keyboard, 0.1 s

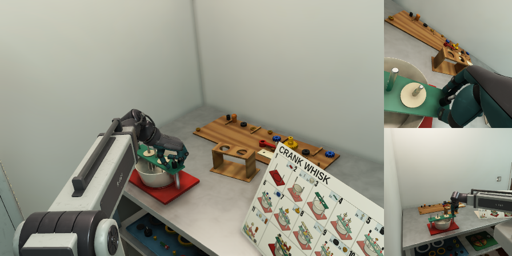R -145 719 1112, 1 100 0, 93 -1 37, 29, tips 15 25 122, 24 69 123, 6 69 123, -8 30 72, -18 30 63. Base. Camera 1701, -5 47 88, 99 11 0

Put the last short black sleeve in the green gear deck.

> x1 ring 0 0 2 little 0 1 3
